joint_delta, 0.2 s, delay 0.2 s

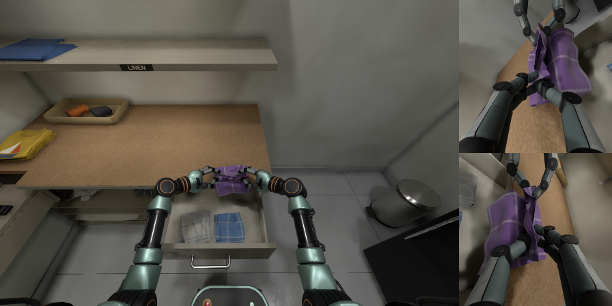R joints 3 -2 94 56 -60 -39, 560 -50 846, 54 74 -40, 59 0 80, 0, tips 0 -6 146, 12 4 147, -12 4 148. L joints 2 -3 94 56 -60 -39, 561 51 846, 55 -74 -40, -59 0 -80, 0, tips 0 6 146, 12 -3 147, -12 -4 146. Torso joints 705. Base. Head 0 48. Camera 132 0 1465, 67 0 -74, 0 -100 0

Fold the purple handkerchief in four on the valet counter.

R476504499533516454500t500528483i500479488m500476487 L477505500531514456500t500475485i500521488m500517491 B500500500
